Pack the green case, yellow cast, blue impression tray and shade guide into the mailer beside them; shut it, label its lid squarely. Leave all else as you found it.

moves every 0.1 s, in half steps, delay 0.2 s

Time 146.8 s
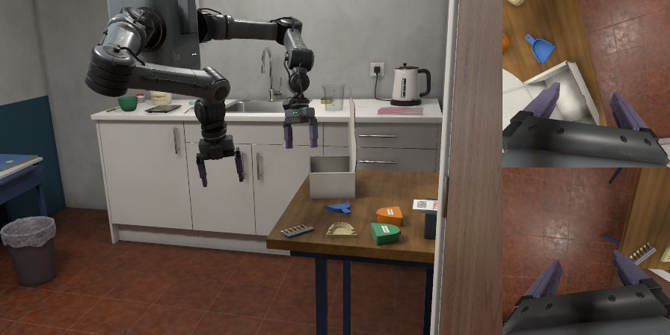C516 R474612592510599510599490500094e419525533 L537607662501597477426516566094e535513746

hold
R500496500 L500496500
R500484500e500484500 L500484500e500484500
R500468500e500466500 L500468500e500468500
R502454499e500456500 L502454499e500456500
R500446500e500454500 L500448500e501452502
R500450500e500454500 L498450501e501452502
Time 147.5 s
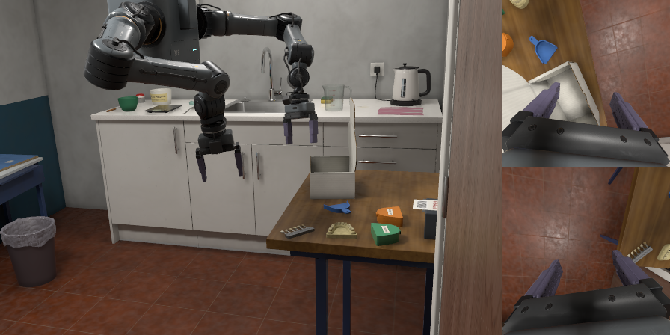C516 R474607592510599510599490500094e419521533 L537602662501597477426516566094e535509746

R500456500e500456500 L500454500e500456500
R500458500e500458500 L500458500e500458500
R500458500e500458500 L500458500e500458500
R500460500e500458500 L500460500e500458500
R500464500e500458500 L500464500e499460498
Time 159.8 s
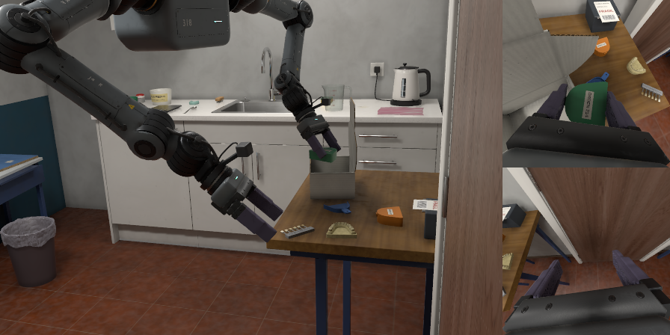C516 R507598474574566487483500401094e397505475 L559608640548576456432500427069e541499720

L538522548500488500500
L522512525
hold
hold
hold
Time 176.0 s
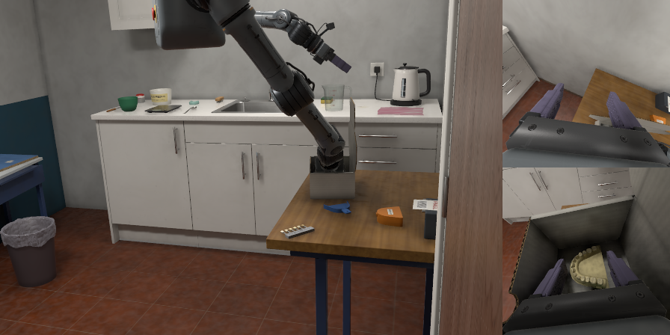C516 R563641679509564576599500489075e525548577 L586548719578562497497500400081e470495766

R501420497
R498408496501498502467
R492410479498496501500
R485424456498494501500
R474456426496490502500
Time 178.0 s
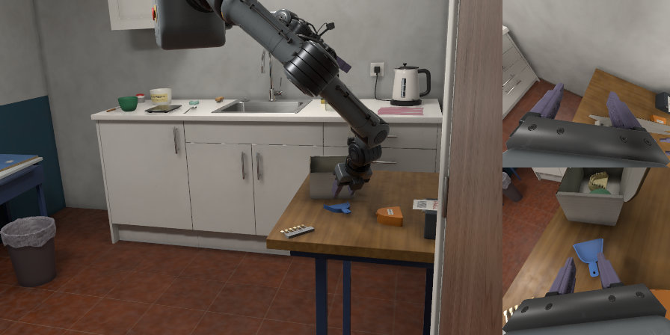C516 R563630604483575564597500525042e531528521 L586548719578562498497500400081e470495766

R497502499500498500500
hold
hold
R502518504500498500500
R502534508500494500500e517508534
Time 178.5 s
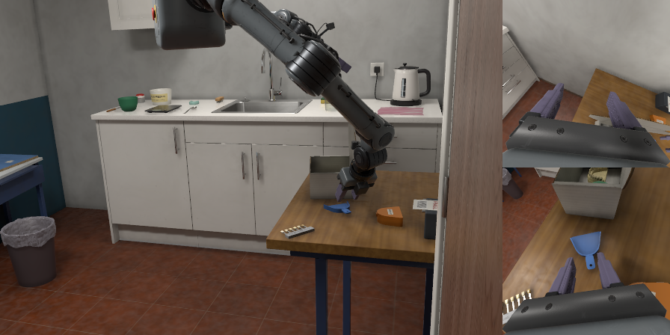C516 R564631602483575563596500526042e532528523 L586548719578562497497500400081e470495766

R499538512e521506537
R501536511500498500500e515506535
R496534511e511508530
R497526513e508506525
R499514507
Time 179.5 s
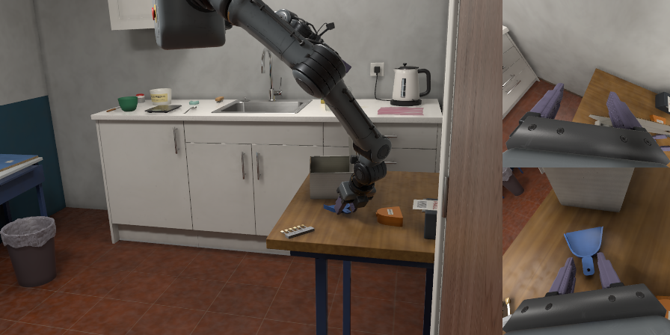C516 R564643606481575563596500529042e537531534 L586548719578562497497500400081e470495766

hold
hold
hold
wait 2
R502474499500500500490e508478480
R504448495500504500500e508462458
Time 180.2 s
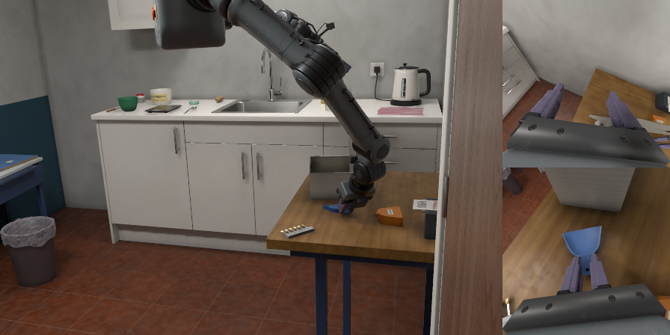C516 R564643606481576563596500529019e537531533 L586548719578562497497500400081e470495766

R514440479501518502500e493462438
R519444470501530502500e475470430
R523452466500536500500
R528460466500538500500
R528464466502538499500
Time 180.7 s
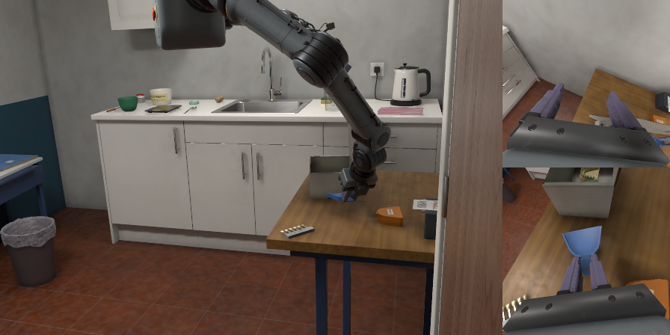C516 R567631602489576564598500517019e535523521 L586548719578562497497500400081e470495766

R527464464502538499500
R526464462500538500500
R527464464500536500500
R527464464500536500500
R526464462500538500500
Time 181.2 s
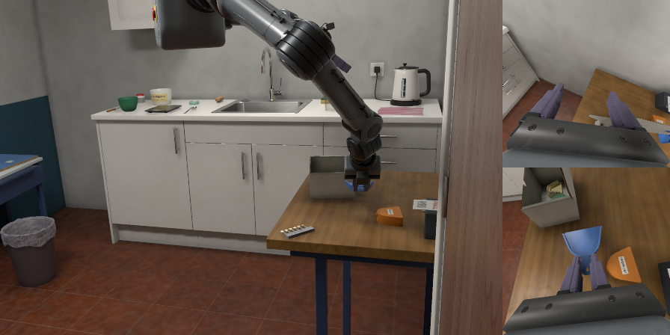C516 R574620592513576564598500481019e526517507 L586548719578562497497500400081e470495766

R526464462502538499500
R526466462502536499500
R527464461500536500500
R525464460500538500500
R525464460500538500500
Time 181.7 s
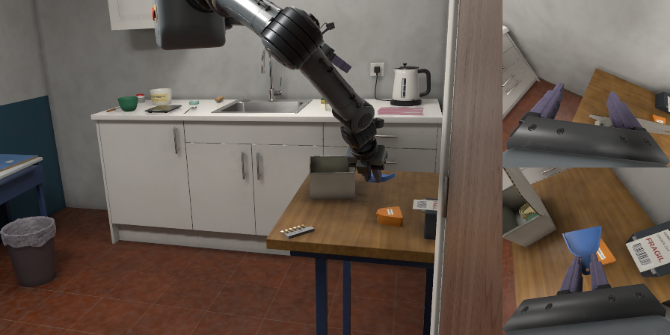C516 R581610582534575556585500448019e519510498 L586548719578562497497500400081e470495766

R525466460500536500500
R522468464500532500500
R517476471500526500500
R508488485500514500500
R503496496
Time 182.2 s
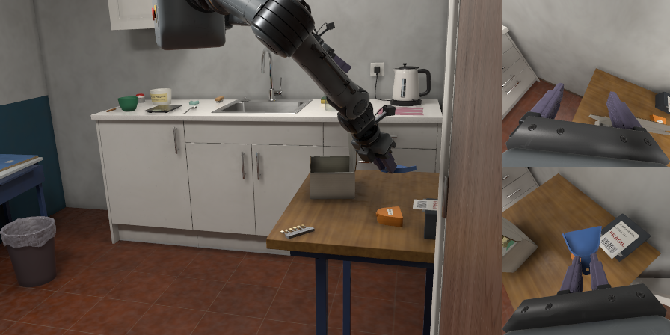C516 R588601571551576541563500422019e515504493 L586548719578562497497500400081e470495766

hold
hold
B500503497
B500514490
B500529481
B500542472
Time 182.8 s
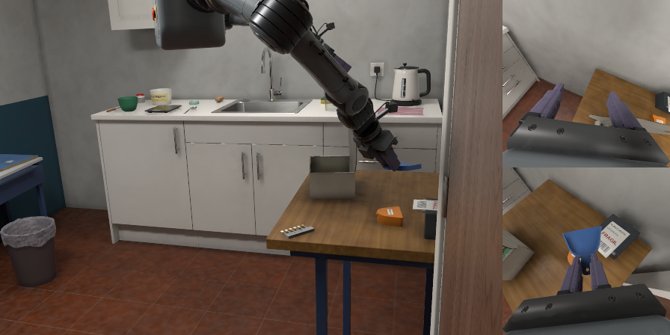C516 R589599569553576538558500418019e514503493 L587548719578562497497500400081e470495766

R498502505500502500500 B500551465
B500557461
B500557461
B500553463
B500545468
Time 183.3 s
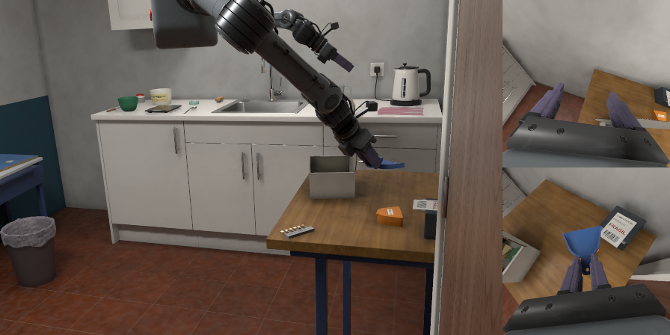C516 R578599577557576531548500412019e494503509 L592548726578562489486500401081e481495786

B500534477
B500520487
hold
hold
hold
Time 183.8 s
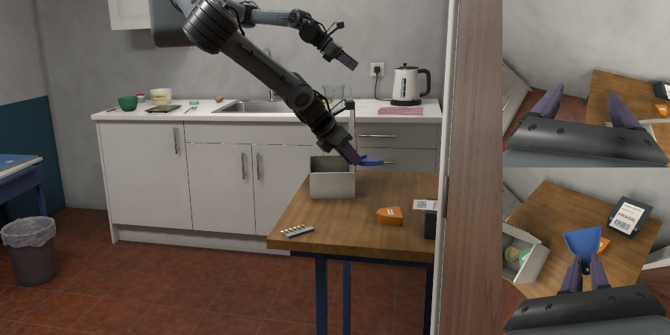C516 R568599587560576525538500408019e478503528 L597548733576562481475500403081e494495804

hold
hold
hold
R476502510500502500500
R448506522499504503500
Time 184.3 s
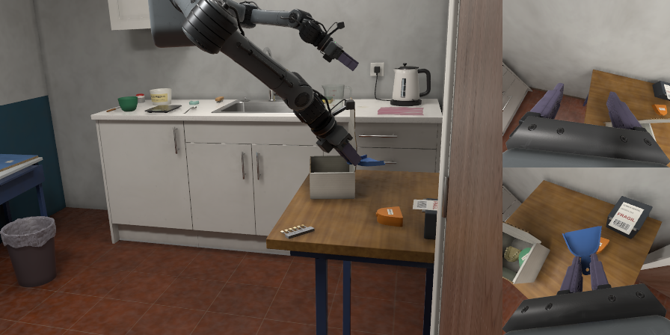C516 R568599586560576525538500408019e478503527 L597548733576562481475500403081e494495804

R429510536498504505500
R424512554498506505500
R435514576498508505500
R452518592497510508500
R468518599497512508500
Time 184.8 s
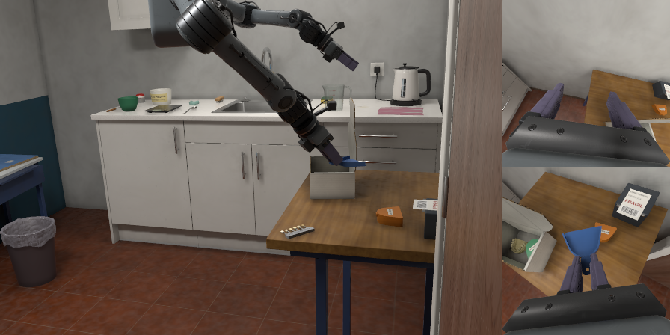C516 R554601594559578522535500406019e475503527 L597548733576562481475500403081e494495804

R477518601497512508500
R481518604498510510500
R489518602496510511500
R499516604496510509500
R510516603497510508500
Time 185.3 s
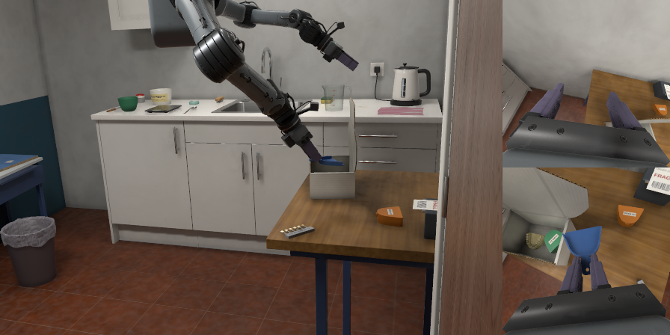C516 R545606621555582515525501403019e482522537 L597548733576562481475500403081e494495804

R532514594499510507500
R552512579499508507500
R556508561498506505500
R546506542499504503500
R526502520
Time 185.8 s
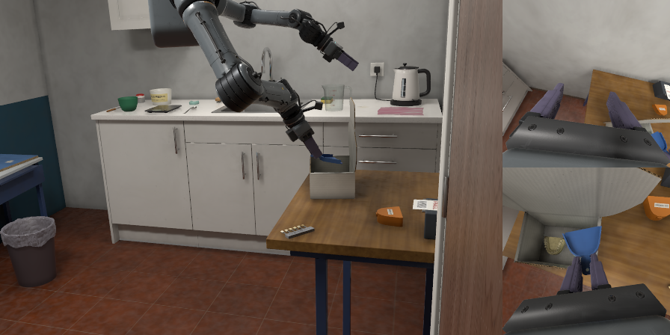C516 R551610647549587508516500401019e491543561 L597548733576562481475500403081e494495804

R510500506
R500500500
hold
R500504500
R498522501
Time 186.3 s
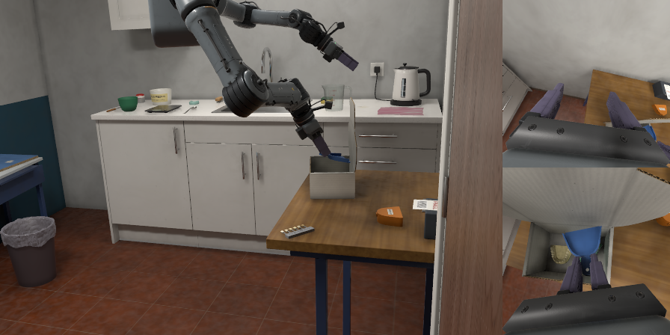C516 R557611653548587507515500401019e494546570 L597548733576562481475500403081e494495804

R498542501
R498558501
R498566501
R496562502
R496552502
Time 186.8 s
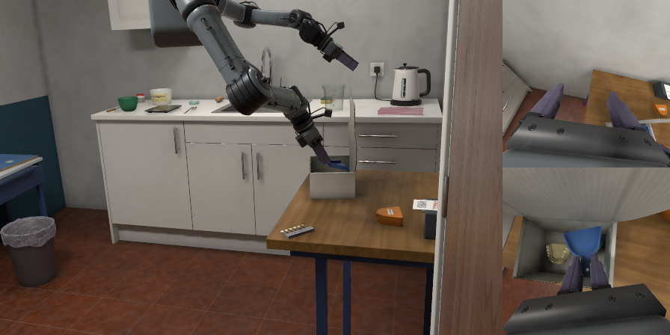C516 R557619653548587507515500401019e497545570 L597548733576562481475500403081e494495804

R500538500
R500528500
R500522500
R496524497499500503512
R496518497
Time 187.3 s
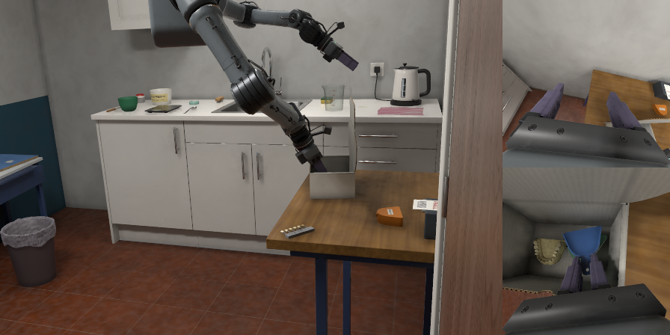C516 R557632653549587507515500401019e499545574 L597548733576562481475500403081e494495804

hold
hold
hold
hold
hold
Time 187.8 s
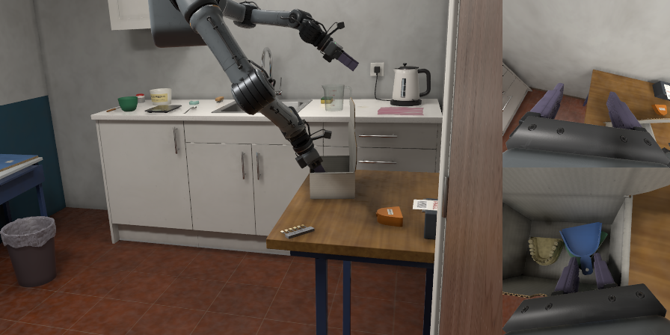C516 R556635653548587507515500401031e499546575 L597548733576562481475500403081e494495804

hold
R500474500
R500448500
R499426498
R497414495500498500500
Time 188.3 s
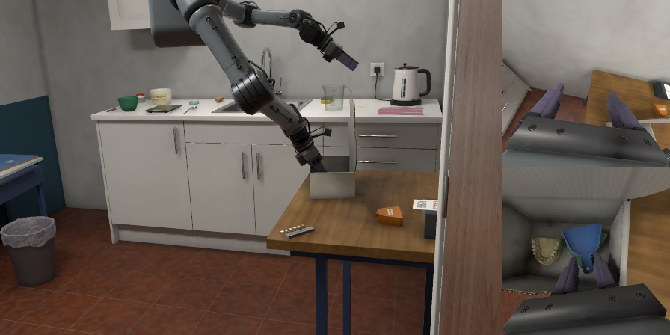C516 R556631653548588507515500401031e499546574 L597548733576562481475500403081e494495804

R492412475501496497500e472490454
R482422451502494495537e466478434
R470454428501490493500e472452413
R465486414502488490500e475432403
R463508409504488489500
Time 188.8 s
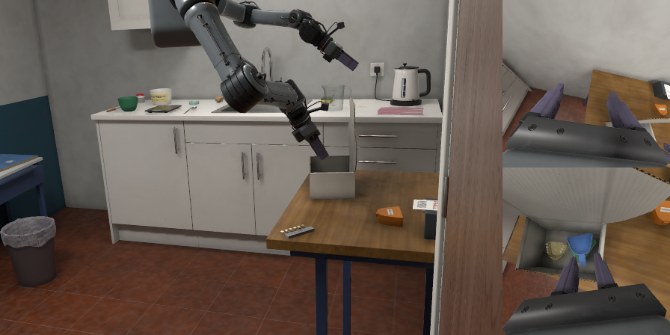C516 R553610646550586510518500402031e494542562 L597548733576562481475500403081e494495804

R460520408504488491500
R462526412504488491500
R462532412504488489500
R462534412504488489500
R465534413503488492500
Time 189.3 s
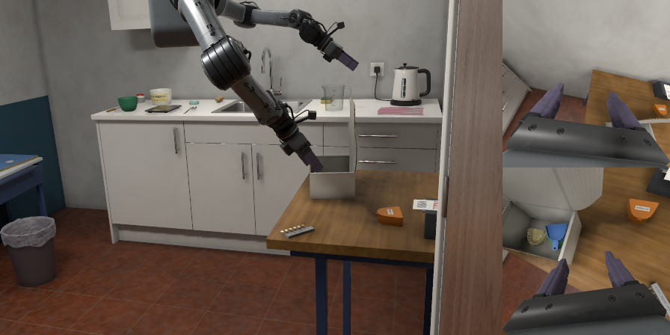C516 R543613621556581518530501404068e484525540 L597548733576562481475500403081e494495804

R465532413503488492500
R462532412504488489500
R460534413504488489500
R463532413504488491500
R465532414504488491500
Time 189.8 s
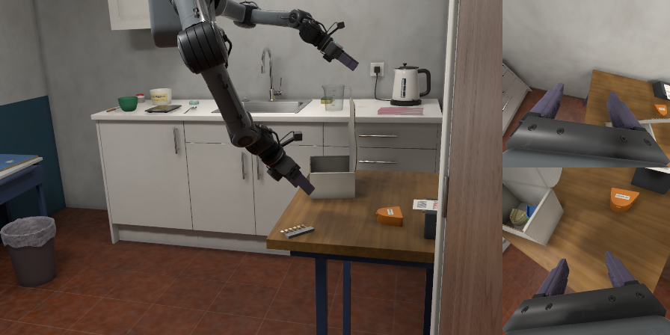C516 R533623597560575527541501409068e473514530 L597548733576562481475500403081e494495804

R465530417503488492500
R467528427503490492500
R475522443503492492500
R487512471
R495504491
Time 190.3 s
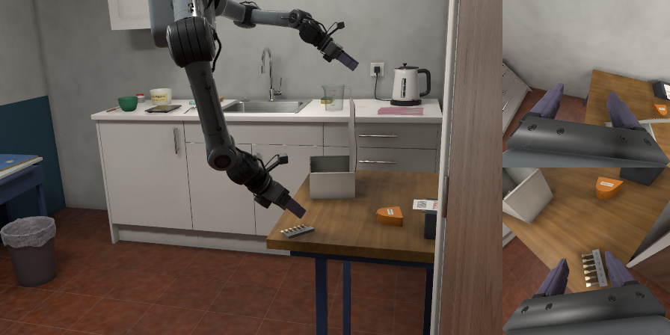C516 R523631575563569537550500414068e467511528 L597548733576562481475500403081e494495804

hold
hold
R514520511
R527540518500498500500
R529546521
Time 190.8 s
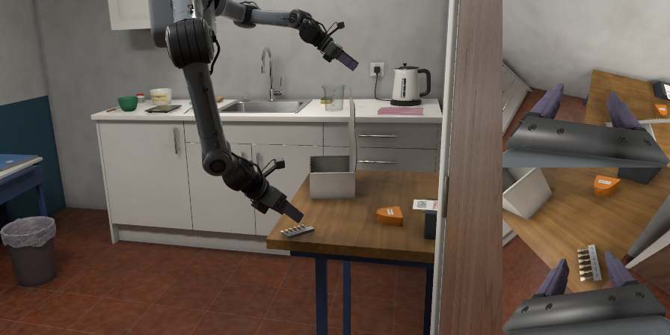C516 R522632572563568537551500414068e466512528 L597548733576562481475500403081e494495804

R521542514
R511526508
R504508503
hold
hold
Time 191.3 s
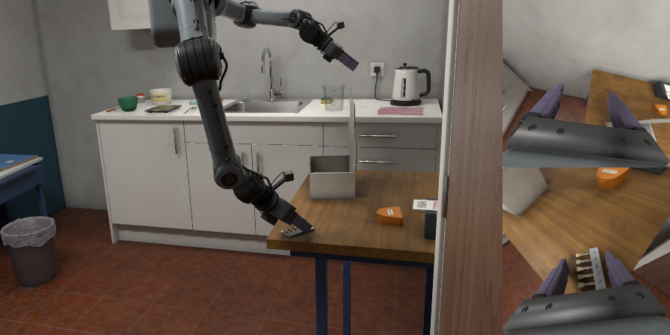C516 R528642577563568538552500415068e470522534 L597548733576562481475500403081e494495804

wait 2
R500502500
R500506500500498500500
R500510500
R500510500
R500508500
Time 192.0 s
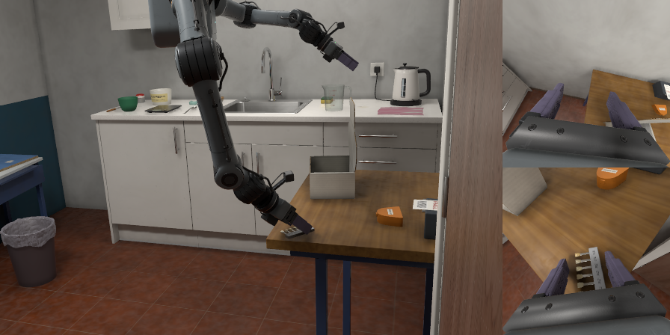C516 R528642577562568538552500415068e470522534 L597548733576562481475500403081e494495804

R500500500
hold
hold
hold
hold
hold
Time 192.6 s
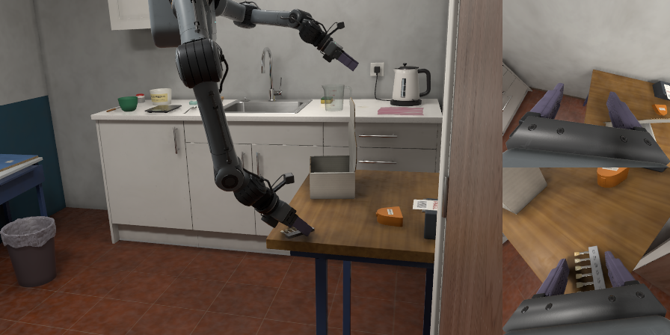C516 R528643576562568539553500415068e470523535 L597548733576562481475500403081e494495804

hold
R500500500500500500472
hold
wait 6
R501474502500500500490
R504450507
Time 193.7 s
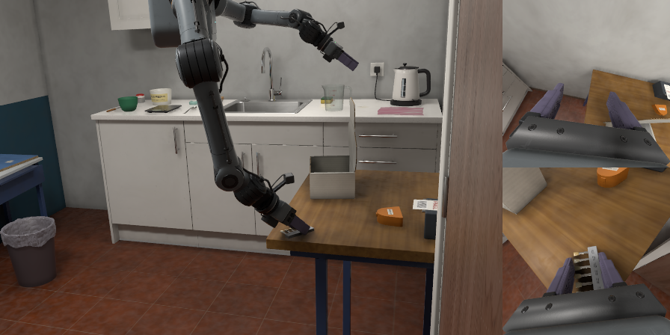C516 R528643576562568539553500415047e470523535 L597548733576562481475500403081e494495804

R512438528500492500500
R519438560500484500500
R525442579500480500500
R527448587500480500500
R527448589500478500500
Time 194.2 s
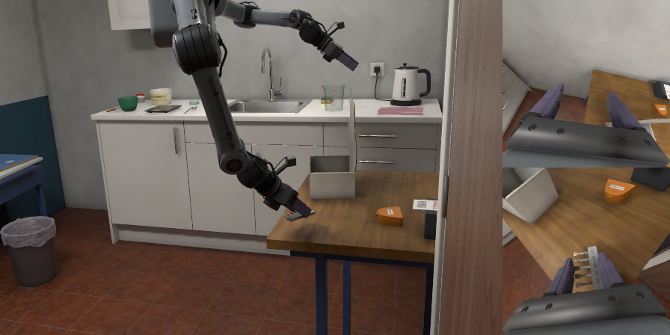C516 R530631583560568542557500418046e470514530 L597548733576562481475500403081e494495804

R527450589501478502500
R528450587501478502500
R527448589502478499500
R527450587500478500500
R527452587500478500500
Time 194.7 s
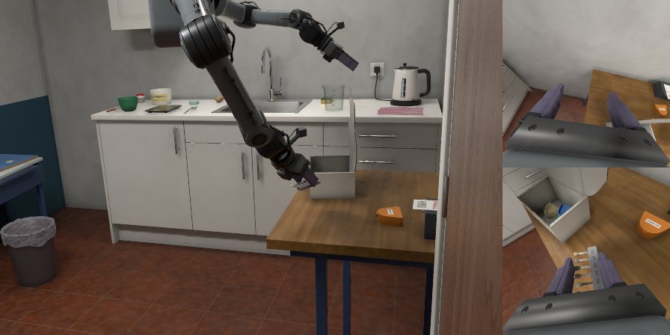C516 R538617607550569553573500431046e476511530 L597548733576562481475500403081e494495804

R528454591500478500500e548510520
R527460592500478500500
R527472594501476502500
R529484597501476502500
R530498599500476500500
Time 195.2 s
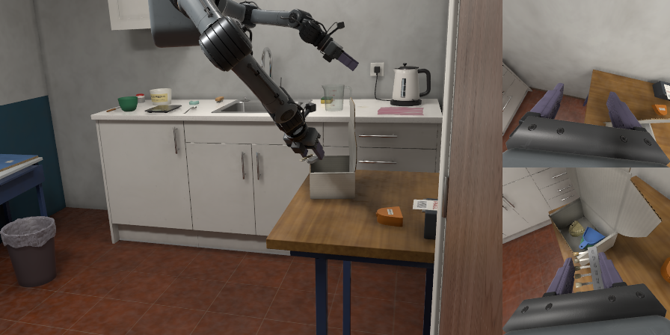C516 R545604632539568562585499448046e487514534 L597548733576562481475500403081e494495804

R529512597500476500500
R530524595500476500500
R529532593500476500500
R527536589500478500500
R526536586499480498500
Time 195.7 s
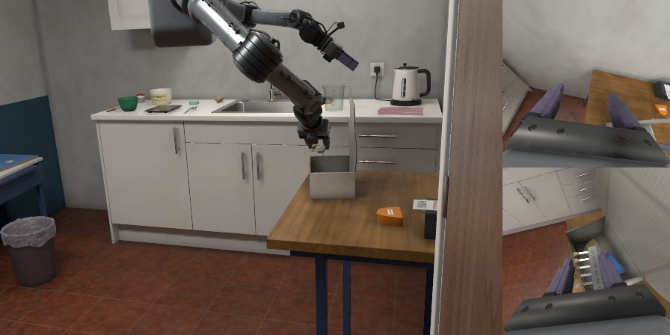C516 R553605659523568570595500469046e505524551 L597548733576562481475500403081e494495804

R520532571497482499500
R516524553498486501500
R510512529500492500500
hold
hold
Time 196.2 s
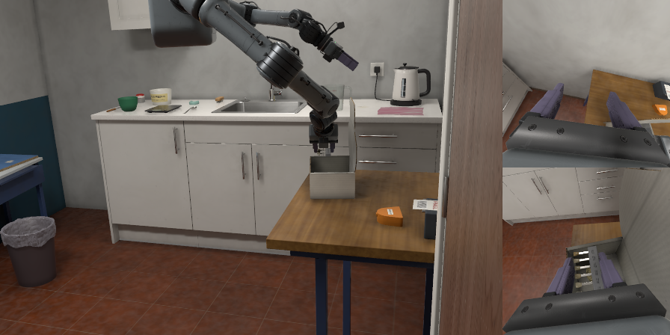C516 R559614680509569572599500487046e517530574 L597548733576562481475500403081e494495804

hold
R501520502492500502500
R501542502483500502500
R500560504477500503500
R501570502472500503500
